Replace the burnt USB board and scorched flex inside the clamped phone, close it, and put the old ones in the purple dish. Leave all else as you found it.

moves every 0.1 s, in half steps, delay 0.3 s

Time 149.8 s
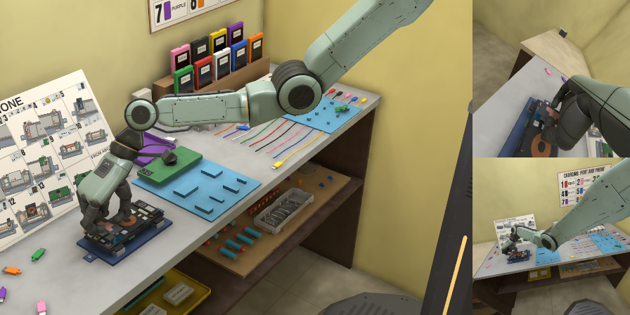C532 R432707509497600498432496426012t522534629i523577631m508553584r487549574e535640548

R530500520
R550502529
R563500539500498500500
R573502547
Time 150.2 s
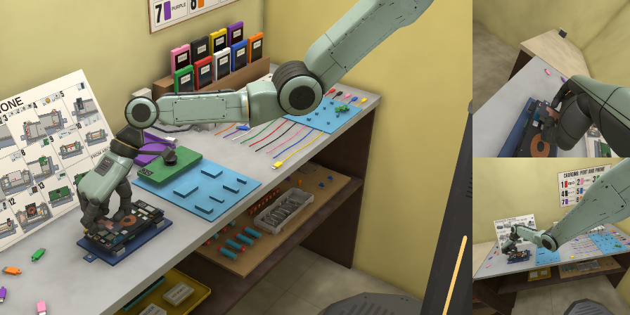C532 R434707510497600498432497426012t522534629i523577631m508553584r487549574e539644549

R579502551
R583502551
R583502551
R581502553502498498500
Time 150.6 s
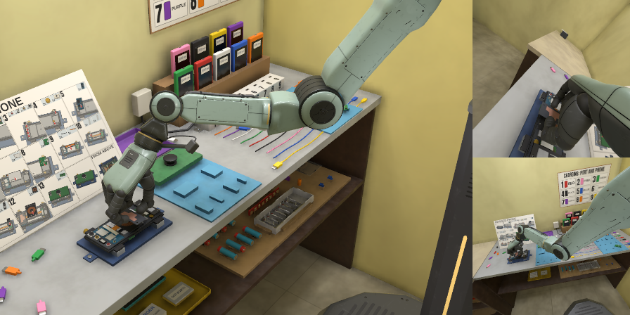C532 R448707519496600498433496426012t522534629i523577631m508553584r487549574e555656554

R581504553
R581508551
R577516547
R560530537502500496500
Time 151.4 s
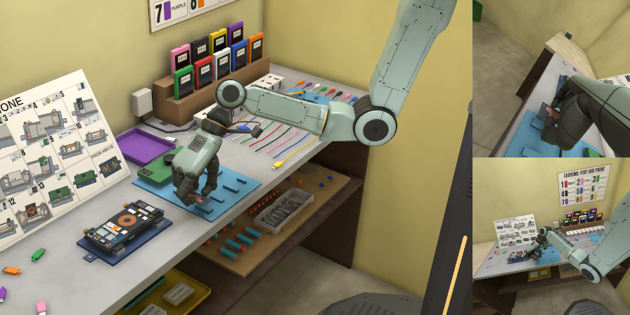C532 R481710539497600498433497425012t522534629i523577631m508553584r487549574e584666559

Rt500499500i500501500
hold
Rt500498500i500501500
R500502500t500498500i500502500
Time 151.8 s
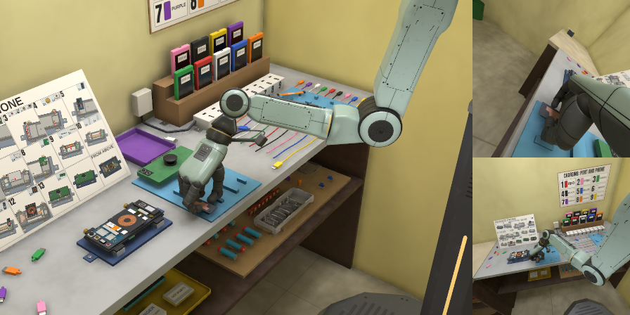C532 R483717541498600499433498425012t522534629i523577631m508553584r487549574e586667560

Rt500496500i499503500
hold
Rt500499500i499502500m500500502r500500502
R500496500t500501500m500500504r500499504
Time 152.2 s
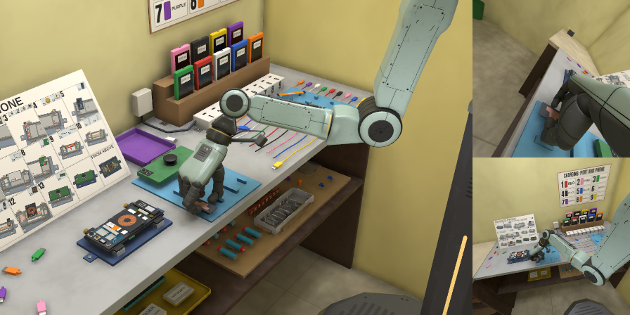C532 R483717541498600499433498425015t522532628i523579631m508553584r487549574e586667560

R500492500i500501499m500500504r500499504
R500484500m500500503r500499503
R500478500m500500502r500500502
R500484500
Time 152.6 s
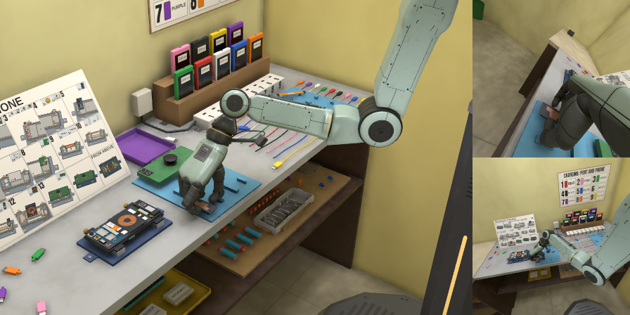C532 R483716541498600499433498425018t522530628i523582631m508552587r487549577e586667560

hold
hold
Ri500499500
R498496500t500498500i500502500
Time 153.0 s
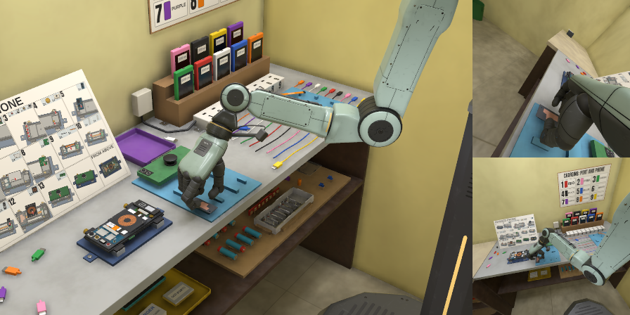C532 R483713541498600499433498425017t522531628i523582630m508552589r487548579e586667560

R494484498t500494500i499505500
R482472494t500491502i499509502
R454472483t500493503i499507503
R426482473t499496502i499504502
R410492465
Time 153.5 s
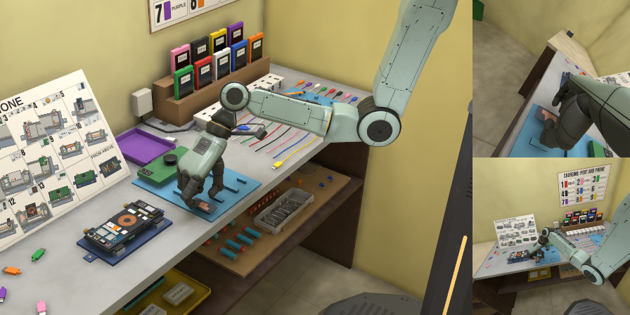C532 R482711540498600499433498425023t522527628i522586630m508552589r487548580e583666560

R404496463
R402498463
R404498463
R408500465
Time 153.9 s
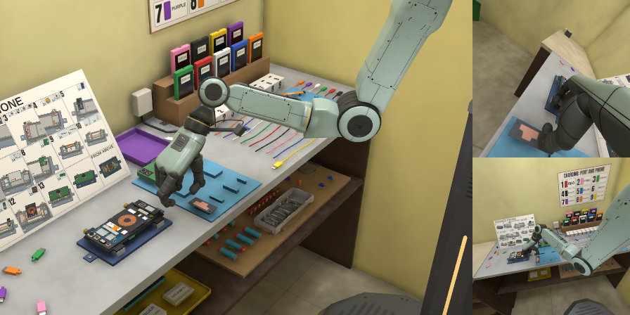C532 R468708535498600499434498425031t521521631i521591633m508552589r487548580e570663559

R418502469500502502500
R440506477
R462508487
R482506494
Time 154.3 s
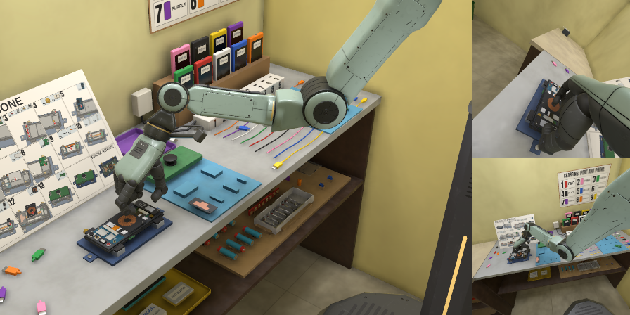C532 R444708526499600499434499425032t521521631i521591633m508552589r487548580e545649555

hold
hold
R502508500500500500500
R502514500
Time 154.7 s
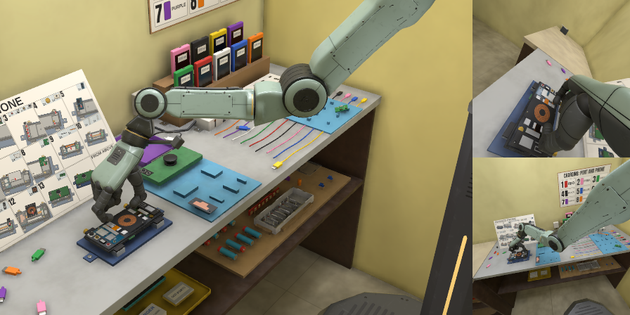C532 R436709523499600499433499426032t521521631i521591633m508552589r487548580e539645554

R500514500
R500512500
R500508500
R502508500
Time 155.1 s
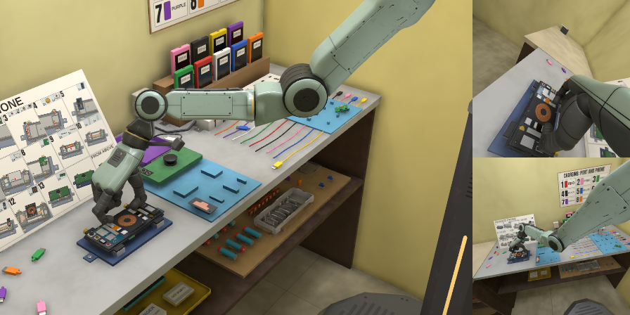C532 R437711523499600499433499426032t521521631i521591633m508552589r487548580e539645554

hold
hold
Rt501502498i500498498
Rt501505498i501495498
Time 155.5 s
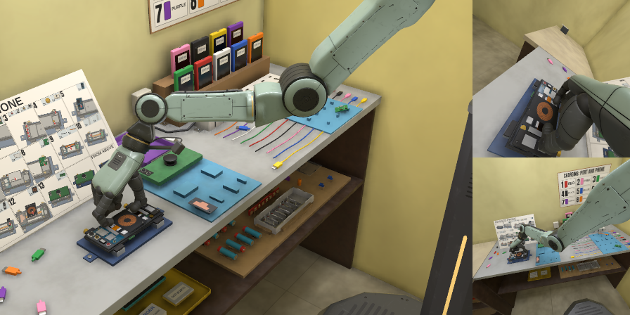C532 R437712523498600499433498426031t521521631i521591632m508552589r487548580e539645554

hold
Rt500500501i500501500
Rt500502500i500497499m500500499r500500499
Rt500505499i501494498m500500496r500500497
Rt500507499i501492498r500500496
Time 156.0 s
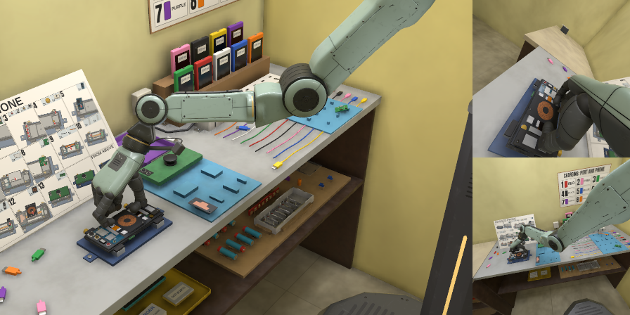C532 R437713523499600499433498426029t522523630i522590631m508552589r487548580e539645554

Rm500500496
Rm500500496r500500497
Rr500500497
Rm500500496r500500497
R500500500m500500496r500501497
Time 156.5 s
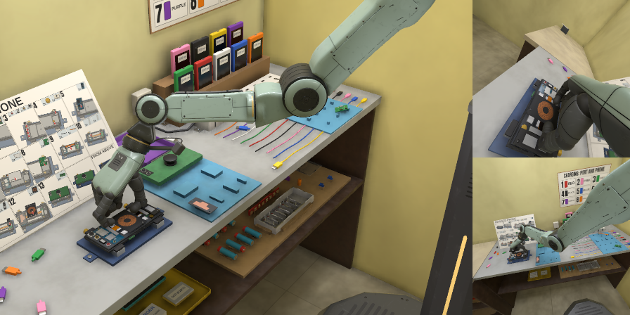C532 R437713523499600499433499426029t522523630i522590631m508553585r487548576e539645554

R500494500r500501497
R500490500m501500497r500501497
R500486500
R500478500m500501498r500501498
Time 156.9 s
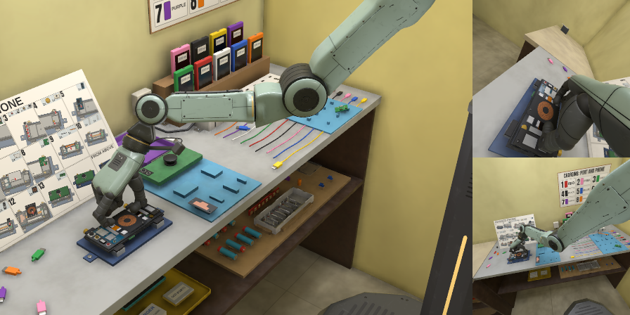C532 R437712523499600499433499426029t522523630i522590631m508553579r487549572e539645554

R500472500
R500482500
Rm500501499r500501499
hold
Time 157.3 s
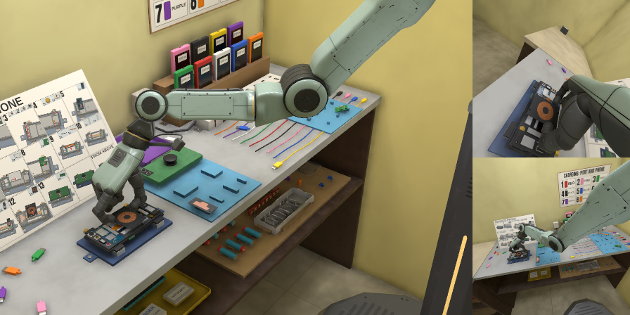C532 R437708523498600499433498426029t522523630i522589631m508553577r487550569e540645554

hold
R510500516
R524500534
R537500550
R547500563500502498500
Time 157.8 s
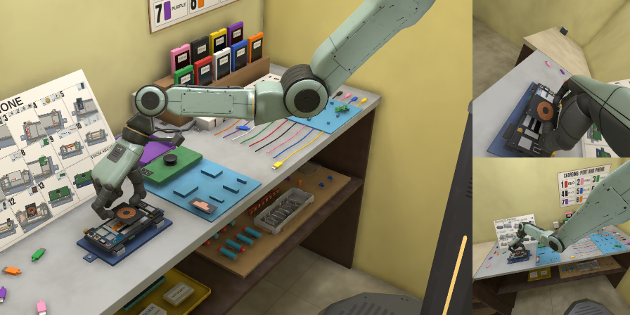C532 R437707523499600499433498426030t522523630i522589631m508554576r487551568e541646555

R555500571
R557500577
R559502581
R561502581
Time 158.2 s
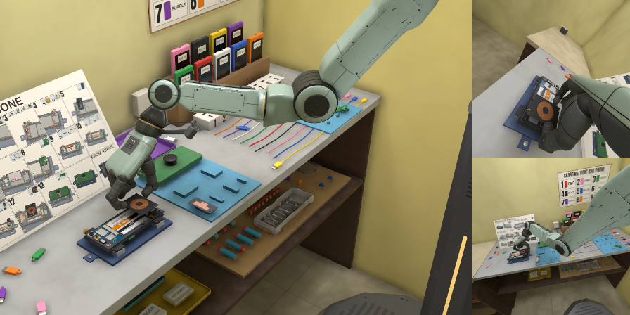C532 R446707536499600499432499426030t522523630i522589631m508554576r487551568e551653560

R561502581
R559502581500500496500
R559502581
R559500581
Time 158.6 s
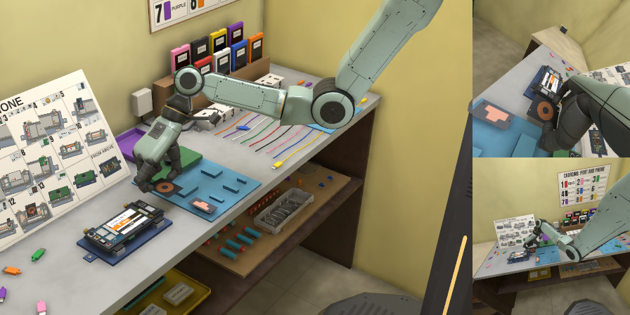C532 R459707553498600499432498426030t522523630i522589631m508554576r487551568e563659566

R559506581
R557512577
R545526561
R531542542
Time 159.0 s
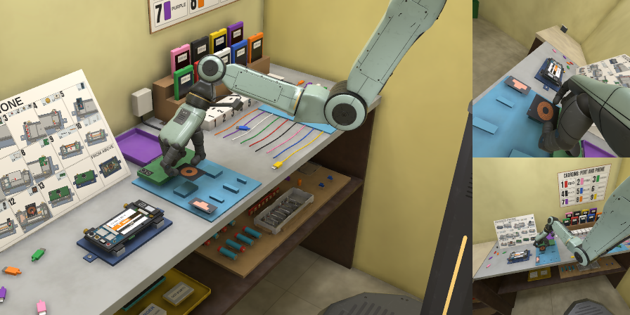C532 R473707571499600499432499427030t522523630i522589631m508554576r487551568e571662570

R514540520
R504528506502502498500t500506499i501495499
R500516500t500502500i500498500
Rt500500501i500500501
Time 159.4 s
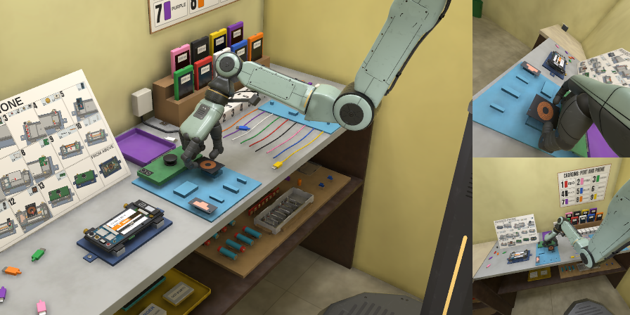C532 R482714583500600499432499427030t522523630i522589631m508554576r487551568e576663572

R500498500t499499502i499501502
Rt498499502
R500496500t500498501i500502502m500499503r500499503
R500492500t500498501m500499507r500499506
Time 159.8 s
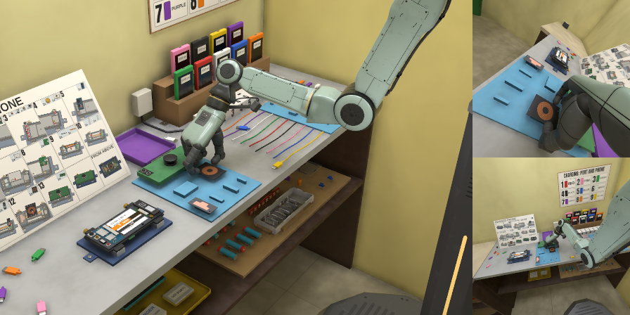C532 R482717583500600499432500427030t522523631i522590632m508554576r487551568e576663572

R500484500i500501501r500499506
R500478500m500500507r500499507
R500486500m500500506r500499506
R500496500m500499506r500499505
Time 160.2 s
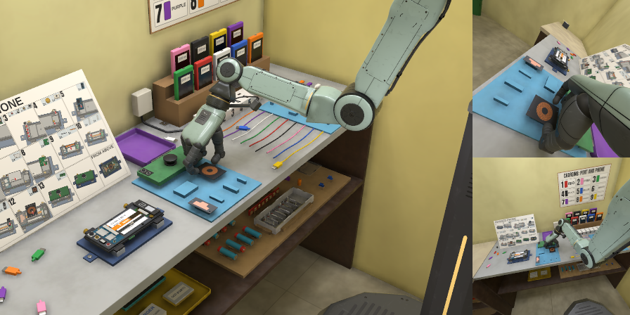C532 R482715583501600499432500427032t521521633i521592634m508553580r487550572e576663572

hold
hold
R496484494t501502497i500499497m500500501
R488470484t501505496i501495496
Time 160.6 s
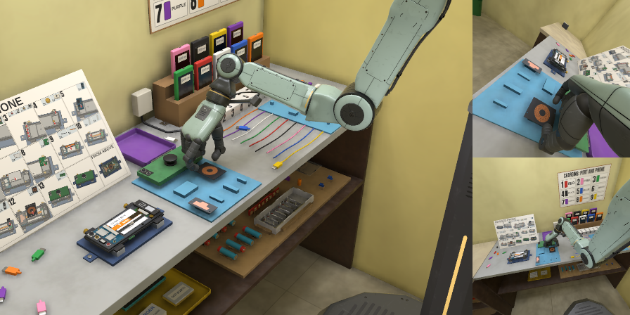C532 R482713583500600500432500427033t521521633i521592634m508553588r487549579e575663572

R469474462502498498500t501508496i501492497
R453484441t500510498i501490499
R441492425i501495500
R437498419502500500500i501495500
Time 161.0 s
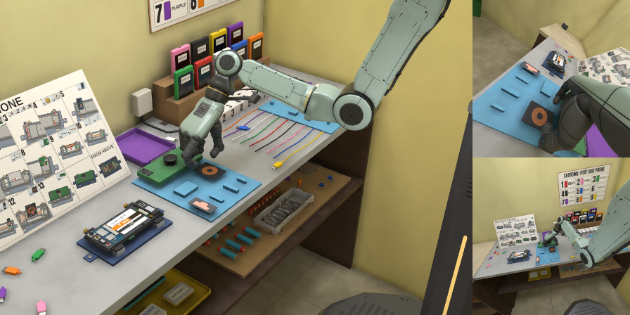C532 R480709581501600500432500427027t522524630i522589631m508552589r487549579e573663572

R437498419502500500500t501500500i501496500
R437498419502500500500i500496500
R437500417t500501500
R437500419502500500500t500499500
